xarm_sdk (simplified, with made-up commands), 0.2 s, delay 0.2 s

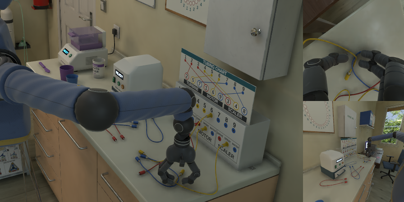R 682 -547 916, 1 1 -100, -91 41 0, 28, tips 0 -24 159, 15 27 161, -15 24 160. Base. Camera 79 -1747 1909, 33 84 -44, 94 -34 5
arm.set_servo_cartesian([682.4, -547.0, 916.0, -179.8, 0.6, -113.9])
arm.set_gripper_position(154)
arm.move_thumb(0.0, -24.2, 158.7)
arm.move_index(15.2, 27.4, 160.7)
arm.move_middle(-15.2, 24.5, 160.3)
base.move(0.0, 0.0, 0.0)

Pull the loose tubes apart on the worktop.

arm.set_servo_cartesian([682.4, -546.2, 951.0, -179.8, 0.6, -113.9])
arm.set_gripper_position(134)
arm.move_thumb(0.0, -24.1, 158.8)
arm.move_index(15.2, 22.2, 159.8)
arm.move_middle(-15.2, 22.5, 160.3)
